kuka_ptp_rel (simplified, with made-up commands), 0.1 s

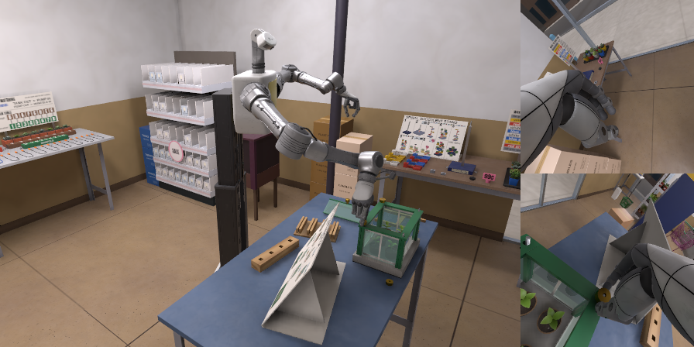R joints 47 66 -70 100 57 -102 155, 562 -497 183, 0 0 -100, -32 -95 0, 13, tips 15 29 134, 17 67 136, 7 48 68, -11 47 60. L joints 5 94 -14 133 53 -62 67, 522 457 385, 0 0 -100, -98 -19 0, 18, tips 16 -34 134, 26 -68 135, 7 -68 135, -11 -44 71. Torso joints 900. Base. Camera 441 -1721 851, -21 91 -37, 98 21 -2

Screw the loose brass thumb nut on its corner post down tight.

R: PTP_REL {A1 -0.45, A2 1.33, A3 -0.81, A4 2.09, A5 -2.77, A6 2.26, A7 -3.47}
R: GRIP(13.3)
R: SET_thumb({thumb_x -0.2, thumb_y -1.0, thumb_z -0.1})
R: SET_index({index_x 0.0, index_y 1.1, index_z 0.4})
L: PTP_REL {A1 -0.10, A2 0.07, A3 0.09, A4 0.06, A5 -0.01, A6 0.03, A7 0.06}
L: GRIP(17.8)
